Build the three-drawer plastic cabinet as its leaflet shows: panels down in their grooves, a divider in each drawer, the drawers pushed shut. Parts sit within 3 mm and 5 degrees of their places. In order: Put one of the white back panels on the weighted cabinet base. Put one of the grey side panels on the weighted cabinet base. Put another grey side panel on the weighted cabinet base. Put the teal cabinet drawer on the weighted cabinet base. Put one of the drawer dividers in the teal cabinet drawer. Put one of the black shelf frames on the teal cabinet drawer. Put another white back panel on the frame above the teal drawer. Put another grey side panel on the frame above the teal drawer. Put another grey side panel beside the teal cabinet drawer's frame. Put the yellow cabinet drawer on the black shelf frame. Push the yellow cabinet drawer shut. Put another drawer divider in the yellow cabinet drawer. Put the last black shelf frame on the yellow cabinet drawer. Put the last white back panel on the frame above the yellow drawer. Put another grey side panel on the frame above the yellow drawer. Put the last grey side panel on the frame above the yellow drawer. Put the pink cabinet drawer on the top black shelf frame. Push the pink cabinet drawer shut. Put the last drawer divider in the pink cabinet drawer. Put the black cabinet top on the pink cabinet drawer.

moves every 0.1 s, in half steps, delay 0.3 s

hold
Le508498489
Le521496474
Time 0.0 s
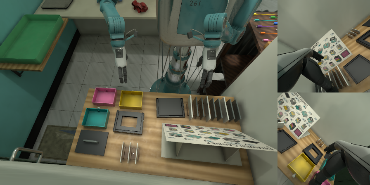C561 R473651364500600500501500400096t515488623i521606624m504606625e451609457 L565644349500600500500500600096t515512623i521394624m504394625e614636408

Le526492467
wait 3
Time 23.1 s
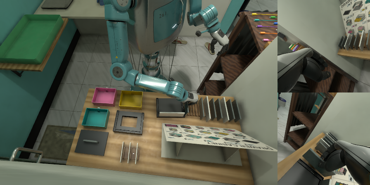C561 R560699339500600505600500497002t515538624i521555625m505555625e470646362 L604664403510599498420510559016t515469624i521438625m504438625e585658479

R500500500
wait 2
R497502499
R494504501499500498500
R489504501497498499500
R487504502496496497500
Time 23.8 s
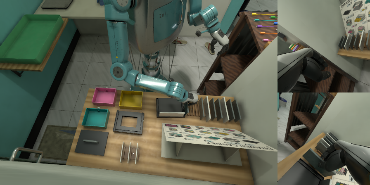C561 R560699339500600505600500498002t515538624i521555625m505555625e470646362 L604664403510599498420510559016t515469624i521438625m504438625e585658479

R489506501
R494510501
R497510499
R500508496
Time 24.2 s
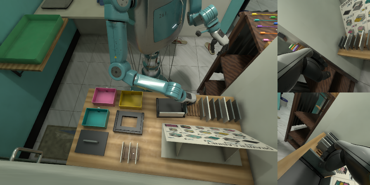C561 R557700339501600503600499500002t515538624i521555625m505555625e468646363 L604664403510599498420510559016t515469624i521438625m504438625e585658479

R501506493
R501504497496500500500
R502504504493500499500
R501506506491500500500
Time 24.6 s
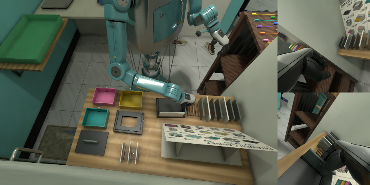C561 R557702339502600504600498500002t515538624i521555625m505555625e467646363 L604664403510599498420510559016t515469624i521438625m504438625e585658479

R499506507
R500508504496500500500
R499508503
hold
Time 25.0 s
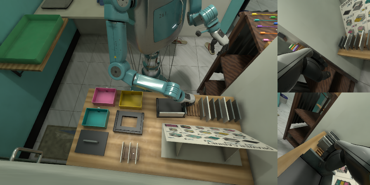C561 R557703339502600499600498500002t516538624i521555625m505555626e467647364 L604663403510599498420510559016t515469624i521438625m504438625e585658479

hold
hold
Rt500508497i500495498m500496498
Rt500501500i500499500m500499500
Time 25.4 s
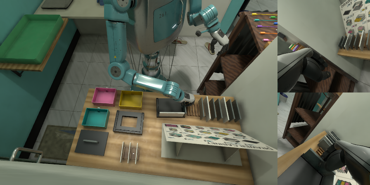C561 R557704340502600497600498500002t515538624i521555625m505555625e466647365 L604663403510599498420510559016t515469624i521438625m504438625e585658479

Rt500499500i500501500m500501500
Rt500499500i500502500m500502500
Rt500499500i500503500m500503500
Rt500498500i500503500m500503500
Rt500495500i500505500m500505500
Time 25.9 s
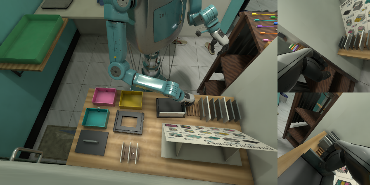C561 R557704340502600497600498500004t515537625i521556625m505556626e466647365 L604664403510599498420510559016t515469624i521438625m504438625e585658479

Ri500503500
hold
Ri500501500
hold
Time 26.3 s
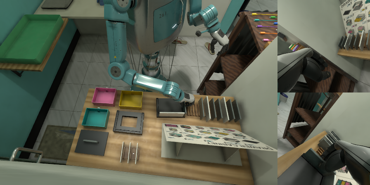C561 R557704340502600497600498500010t515535625i521560625m505559626e466647365 L604664403510599498420510559016t515469624i521438625m504438625e585658479

Rm499500500
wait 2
R500490500
R500478500
R502470499
R502468499
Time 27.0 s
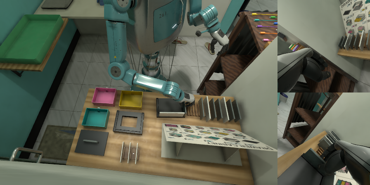C561 R557704340502600497600498500016t515531624i522562625m504562626e466647365 L604663403510599498420510559016t515469624i521438625m504438625e585658479

R504462498501500497500
R510458497501502493500
R522468494501504488500
R537482489500504482500
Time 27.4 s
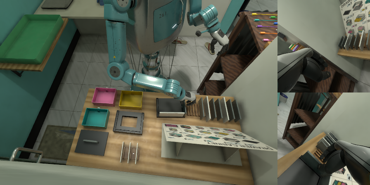C561 R557699340502600497600498500016t515531624i522562625m504562626e466646364 L604663403510599498420510559016t515469624i521438625m504438625e585658479

R555492485501504475500
R566492481501506470500
R568492485500506471500
R562494490500508471500
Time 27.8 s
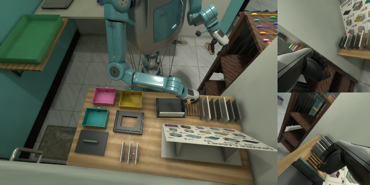C561 R562692338510599498599490498016t515531624i522562625m504562626e466646363 L604663403510599498420510559016t515469624i521438625m504438625e585658479

R550508494499508476500
R536522496500506482500
R520530499499504489500
R507530501
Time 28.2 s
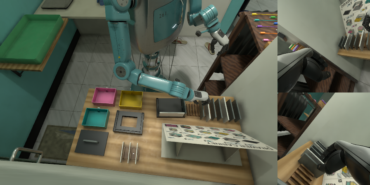C561 R577690335530595497595470493016t515531624i522562625m504562626e474648365 L604664403510599498420510559016t515469624i521438625m504438625e585658479

R503520501499500498500
hold
hold
R500500500
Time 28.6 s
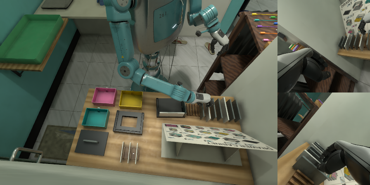C561 R582696334538592496592461490016t515531624i522562625m504562626e478649368 L604664403510599498420510559016t515469624i521438625m504438625e585658479

hold
hold
R498512501
R498524501
R498530501
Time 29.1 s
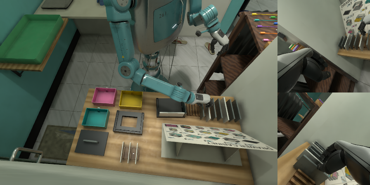C561 R582697334539592496592461491016t515531624i522562625m504562626e479649368 L604663403510599498420510559016t515469624i521438625m504438625e585658479

R500528500t500503500i500498500m500496500
R500524500t500505500i500496500m500494500
R500520500t500505500
R498512501500500509500t500505500i500496500m500494500
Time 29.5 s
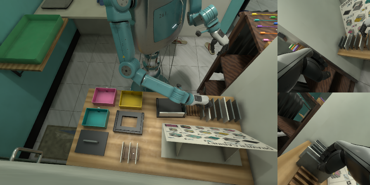C561 R582701335539592496592461491016t515531624i522562625m504562626e479649369 L604664403510599498420510559016t515469624i521438625m504438625e585658479

R496504500501500520500t500505500i500496500m500494500
R494500501503500525500t500500499i500496500m500499499
R493500499503500525500t500499499i500495500
R497500499502500517500t500500499i500495500
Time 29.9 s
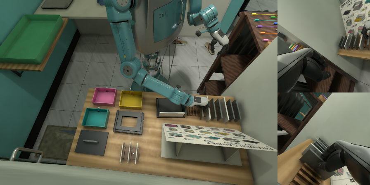C561 R581705335535594496593465491006t515536625i522558625m504556626e481650369 L604663403510599498420510559016t515469624i521438625m504438625e585658479

Rt500506499i499499499m501496499
R498500501t501512497i499496497m501494498
Rt502518495i499493496m501493498
Rt502517494i499491496
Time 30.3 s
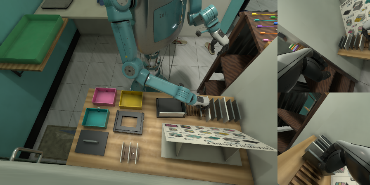C561 R580705335521598498597479490005t515535624i522554626m504556625e484648367 L604664403510599498420510559016t515469624i521438625m504438625e585658479

R497490499m500493497
R494472501
R487452502
R481436502501500502500
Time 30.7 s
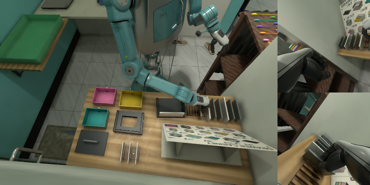C561 R580705335521598498597479490002t515538624i521555625m505555626e484648367 L604664403510599498420510559016t515469624i521438625m504438625e585658479

R467432500502500504500
R448438503503500505500
R427450506503500507500
R412460507503498510500
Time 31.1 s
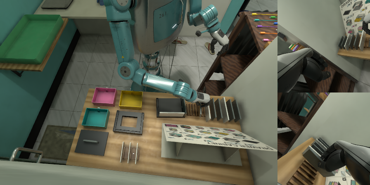C561 R577694335520598498597480490002t515538624i521555625m504554626e479647365 L604663403510599498420510559016t515469624i521438625m504438625e585658479

R403470507503496510500
R401480506502496508500
R397488507502496508500
R395492508503494510500t501515495m500492497
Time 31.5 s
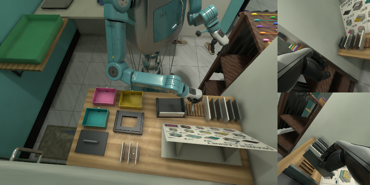C561 R560684336515599499598485491002t516538624i521555625m504554626e465645362 L604664403510599498420510559016t515469624i521438625m504438625e585658479

R395496508504494509500
R395498508504494509500
R402504509504496509500
R418512509504496509500
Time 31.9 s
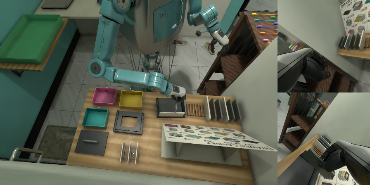C561 R538681338509600500599491494002t515538624i521555625m504554626e445638361 L604664403510599498420510559016t515469624i521438625m504438625e585658479

R439526507506498508500
R458540505505500506500
R475554503503500505500
R489560501
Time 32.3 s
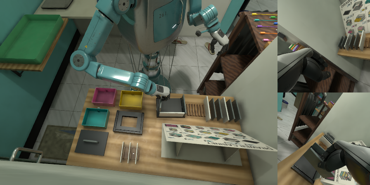C561 R519682340503600503600497497002t515538624i521555625m503553626e429627363 L604663403510599498420510559016t515469624i521438625m504438625e585658479

R498556501t500515495m501493496
R502546499
R500530500
R499514498
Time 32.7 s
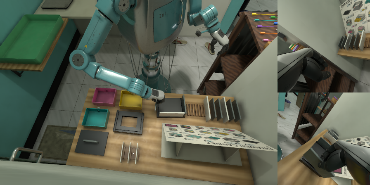C561 R514694341500600505600500496002t515538624i521555625m503553626e427628365 L604664403510599498420510559016t515469624i521438625m504438625e585658479

R500504500
hold
hold
hold
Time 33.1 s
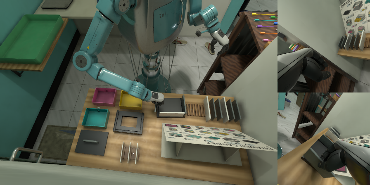C561 R514699341500600505600500496002t515538625i521555625m503553625e429631366 L604663403510599498420510559016t515469624i521438625m504438625e585658479

R503500501500498500500
R507502501498492501500
R511504499496490502500
R511504499496490502500t499515495i500491497m501493496
R512502501496488502500
R512504501498488501500
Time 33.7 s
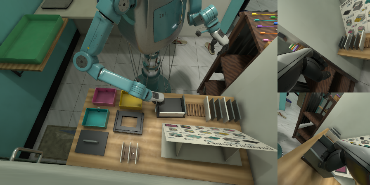C561 R515699341500600505600500499002t515538625i521555625m503553625e429632366 L604663403510599498420510559016t515469624i521438625m504438625e585658479

R508506498
R502510499
R501508497
R499506494
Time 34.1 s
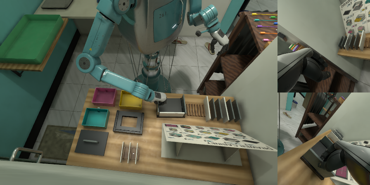C561 R518700341498600502600502507002t515537625i521555625m504553625e432633365 L604663403510599498420510559016t515469624i521438625m504438625e585658479

R500504496496500502500
R499506503494500501500
R501508506491500500500
R501508506493500499500
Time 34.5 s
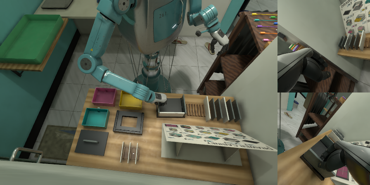C561 R518702340498600502600501508002t515537625i521555625m504553625e434634365 L604663403510599498420510559016t515469624i521438625m504438625e585658479

R501508506496500500500
R498510505
R499500498
hold
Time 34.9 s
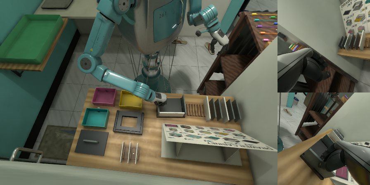C561 R518703340498600497600502508002t515537625i521555625m504553625e433634366 L604663403510599498420510559016t515469624i521438625m504438625e585658479

R502500499502500499500
hold
hold
hold
